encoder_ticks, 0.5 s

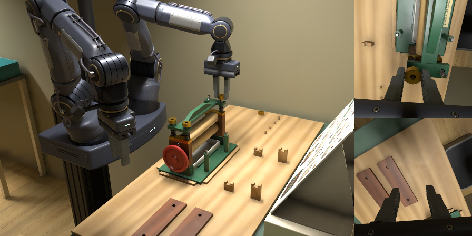R joints -11 14 -34 94 -12 68 -85, 417 -385 216, 0 1 -100, -92 39 0, 41. L joints -69 57 -85 94 38 77 72, 452 105 212, 0 0 -100, -100 0 0, 25. Torso joints 553. Base. Camera 995 -989 691, -50 76 -42, 84 54 -5
1920,2205,1665,3112,1917,2821,1084,41,1259,2698,1083,3116,2486,2922,2868,25,553,0,0,2048

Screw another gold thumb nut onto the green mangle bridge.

1920,2205,1665,3112,1916,2821,1085,41,1261,2703,1088,3124,2491,2911,2867,36,553,0,0,2048
